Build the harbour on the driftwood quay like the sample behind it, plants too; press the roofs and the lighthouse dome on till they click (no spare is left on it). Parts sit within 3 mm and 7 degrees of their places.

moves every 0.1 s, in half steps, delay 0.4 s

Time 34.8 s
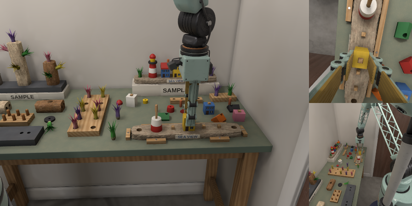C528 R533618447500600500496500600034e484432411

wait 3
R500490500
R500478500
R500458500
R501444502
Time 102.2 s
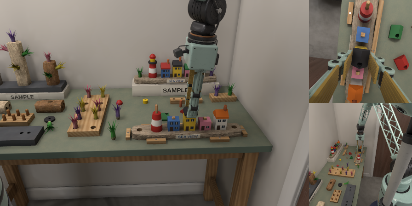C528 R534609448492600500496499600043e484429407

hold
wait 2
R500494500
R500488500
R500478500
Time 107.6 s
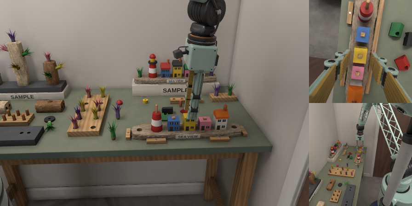C528 R534610448493600500496500600054e484430408

R500500500500500500460
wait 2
R500500500500500500460
R500500500500500500463
hold
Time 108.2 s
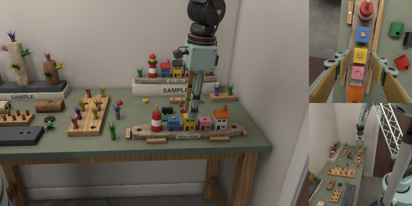C528 R534610448493600500496500600050e484430408

hold
hold
hold
hold
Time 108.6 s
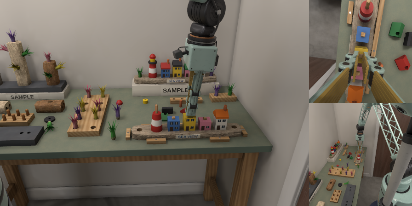C528 R534609448493600500496500600007e484430408

hold
hold
R500498500
R500496500
R500496500
R500496500
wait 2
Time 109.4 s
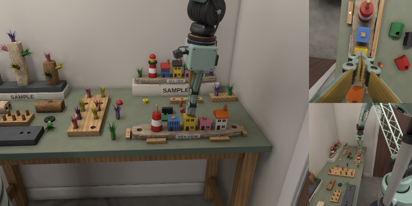C528 R534609448493600500496500600000e484429408

hold
R500502500
R500504500
R500506500
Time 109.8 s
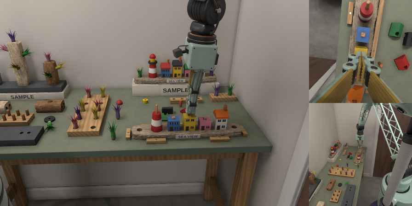C528 R534609448493600500496500600000e483429407

R500506500
hold
hold
R500496500500500500540
R501486502500500500540
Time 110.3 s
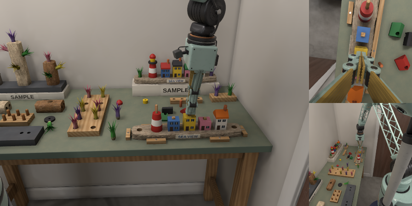C528 R534609448493600500496500600000e484429408

R500474509499496498540
R501468518500492496540
R501478534502484492540
R502494552502476487534
R503516574503466480500
R501534591505458476500
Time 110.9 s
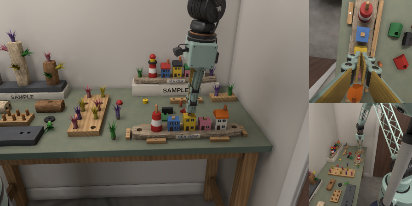C528 R534606449493600499495500600008e482428407

R500550598508454477500
R502560598510454476500
R502556586513460479500
R500548569514468483500
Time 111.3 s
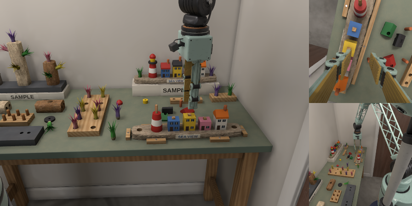C528 R534605459502600501478500598056e477427413

R500532546512478489500
R499522528508488493500
R500508512505494497500
hold
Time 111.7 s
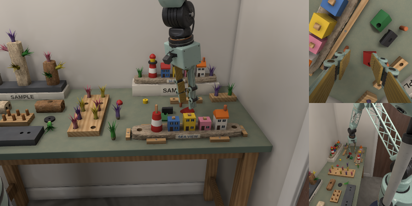C528 R534617480516598508448501585056e475435426

hold
R501504497502500499500
R501510497
R501518497502500499500
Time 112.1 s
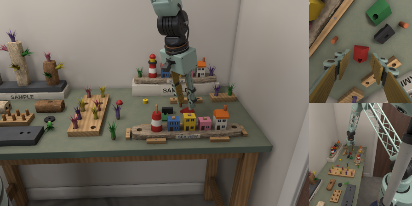C528 R534621487520597515438500579056e475438430

R500524500
R500528500
R500526500
R500520500
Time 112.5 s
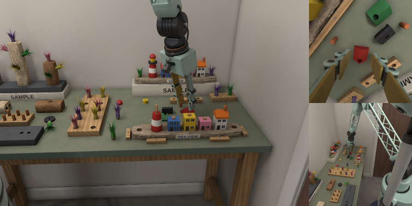C528 R534622486520597516438500579056e476439430

R500512500
R500506500
hold
hold
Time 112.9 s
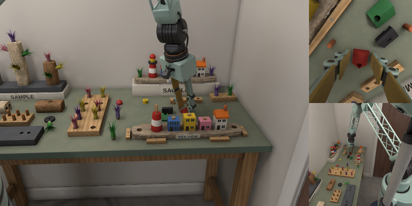C528 R534628486521596517438500579056e478442432

hold
R500500500500500500460
R500500500500500500460
R500500500500500500460
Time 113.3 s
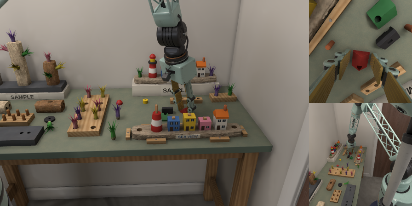C528 R534630486521596517438500579056e479444433

R500500500500500500460
R500500500500500500490
R500500500500500500490
R500500500500500500490
hold
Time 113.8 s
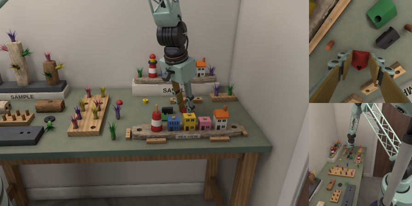C528 R534630486521596517438500579043e479444433

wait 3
R500492500
R500482500
R496466493500504500500
R493454483500508500500
R484438468500514500500
R476430454498522501500
R468436438498528501500
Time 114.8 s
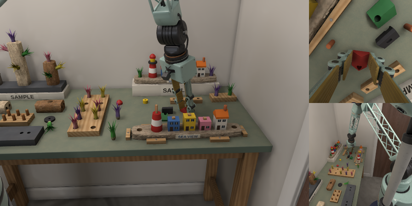C528 R534628486521596517438500579043e478442432

R464446428497532502500
R465462426497534502500
R462476425497536502500
R462488425497536502500
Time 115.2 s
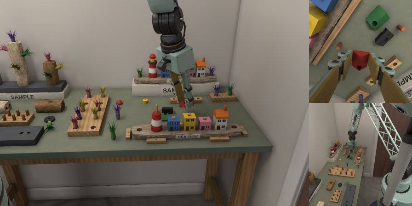C528 R531615480523596516447499585043e471431425

R462496425497536502500
R465504430496532500500
R472514442496526500500
R480518461497518502500
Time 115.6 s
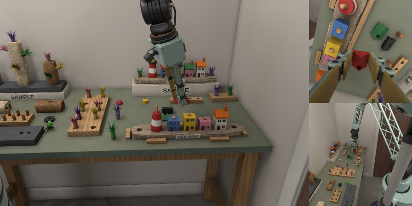C528 R523606464525596510469498595043e464420416

R490520478497510502500
R495518491498504501500
hold
R499504498
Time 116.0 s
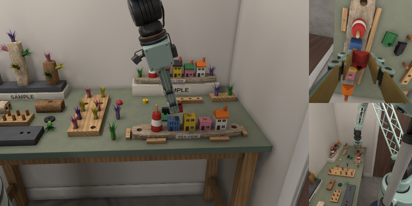C528 R516606450527596504492498600043e461417413

hold
hold
R500502500
R500504500
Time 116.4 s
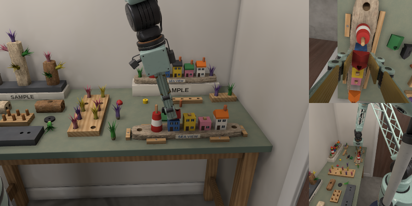C528 R515609447526596502496499600043e462418414

R500510500
R500512500
R500510500
R500506500
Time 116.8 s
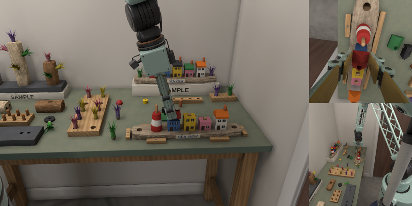C528 R515609447526596502496499600043e462418414

R500504500
hold
hold
R500506500
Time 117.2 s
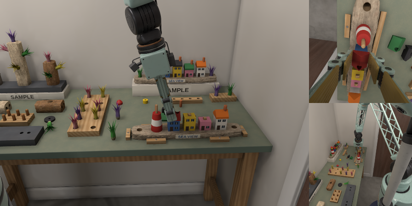C528 R515612447526596502496499600043e463420415

R500510500
R500514500
R500518500
R500520500
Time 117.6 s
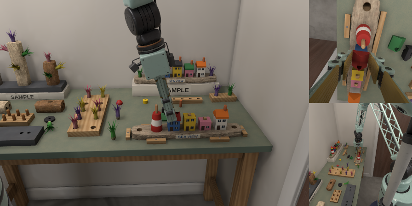C528 R515612447527596502496499600043e463420416

R500522500
R502520499498500501500
hold
R500512500
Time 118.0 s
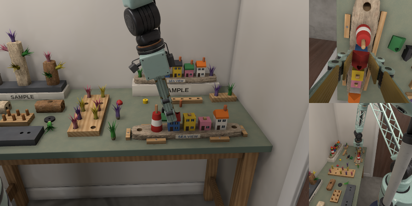C528 R515612447527596502496499600043e464420416

R500504500
R500498500
R500492500
R500490500
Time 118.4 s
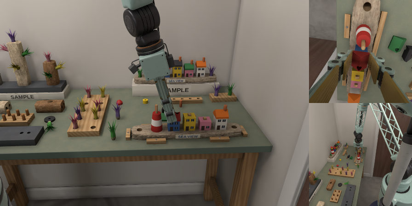C528 R515613447527596501496500600043e464421417

R500492500
hold
hold
hold
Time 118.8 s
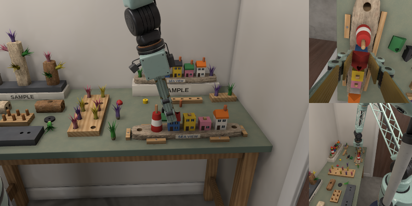C528 R515612447527596501496500600043e463420416

R500502500
R500504500
R500506500
R500506500
